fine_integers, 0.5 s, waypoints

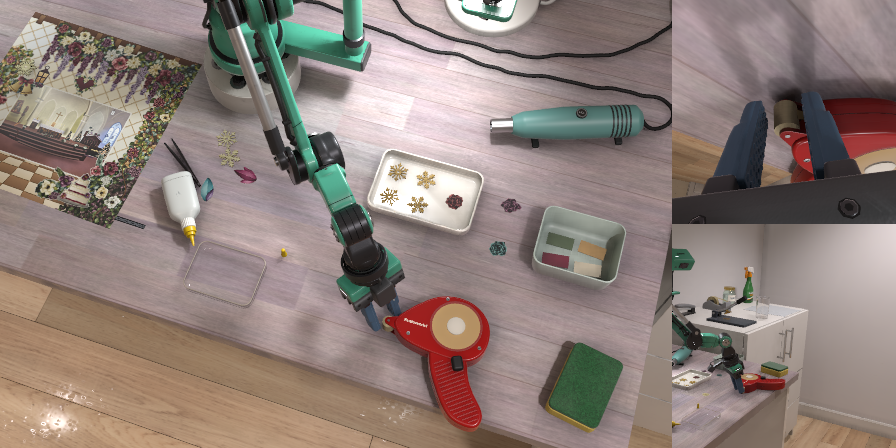R 319 310 26, 19 28 -94, -82 57 0, 23. Camera 686 422 1101, -40 -18 -90, -33 94 -4
31941,31026,2608,-13104,25037,2251,2263

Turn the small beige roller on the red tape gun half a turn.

33016,30817,2606,-23001,17734,3974,2263
